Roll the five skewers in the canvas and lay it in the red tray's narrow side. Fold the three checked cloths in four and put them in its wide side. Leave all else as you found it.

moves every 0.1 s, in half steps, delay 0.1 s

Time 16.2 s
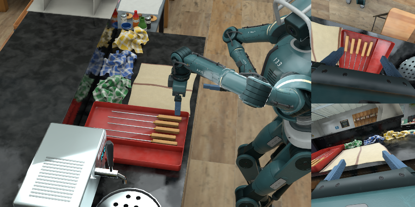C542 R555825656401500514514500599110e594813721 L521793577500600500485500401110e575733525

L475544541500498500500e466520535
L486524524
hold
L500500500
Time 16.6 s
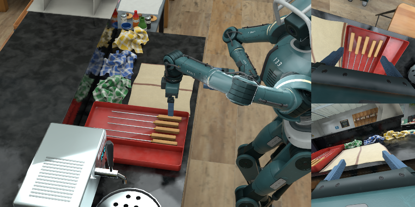C542 R554825656401500514514500599110e594813721 L515802586501600500486500401110e568737532

hold
L500500500
hold
L497508501
L491524506e489516502
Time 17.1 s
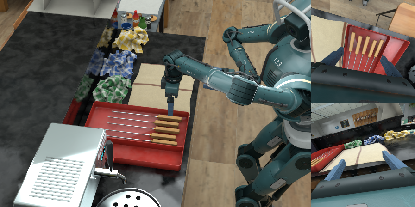C542 R555825656401500514514500599110e594813721 L515802586500600500486500401110e568737532

L486538510500500500496e481530504
L483544510e476540503
L482548512e475546505
L481552514e475550505
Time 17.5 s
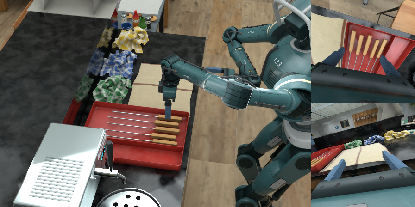C542 R555825656401500514514500599110e594813721 L513809587500600500486500401106e564743533

L484542509502502501496e481540504
L492522504e493518500
L497504501499500502500e498506499
Le500502500
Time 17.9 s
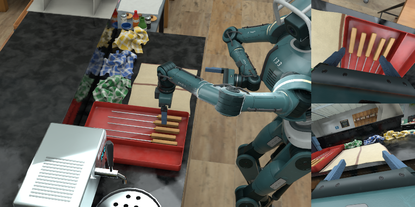C542 R554825656401500514514500599110e594813721 L510818589500600501485501401102e560751534

hold
hold
hold
L512482489500500500497
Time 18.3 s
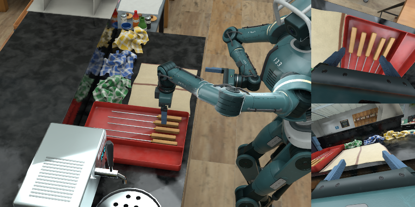C542 R555825656401500514514500599110e594813721 L510818589500600500485500401102e560751534

L525462478500500500497
L533450469
L536448469501500498500
L532452471
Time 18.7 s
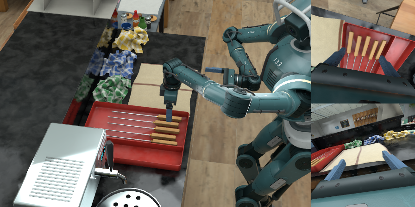C542 R555825656401500514514500599110e594813721 L515809584499600500485500401099e564748529

L527458475
L516476484
hold
L500500500
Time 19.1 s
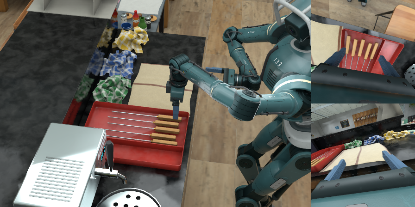C542 R555825656401500514514500599110e594813721 L520802580500600501485501401099e569745523

hold
hold
L498500499500498500500
L498498492
L498496484500496500500
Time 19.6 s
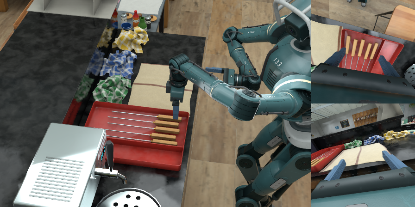C542 R555825656401500514514500599110e594813721 L520802580500600500486500401099e569745523

L501492477502492501500
L501490467502488501500e519492479
L502488458503486499500e524490475
L503486453503486499500e529492471
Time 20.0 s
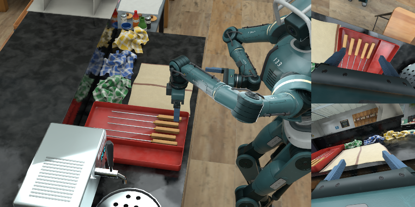C542 R555825656401500514514500599110e594813721 L520801575500600501492501400099e572744519

L506486448506484499500e534492468
L509486444506480499500e539494464
L514486440508478498500e543498459
L518488437511478498500e546502457
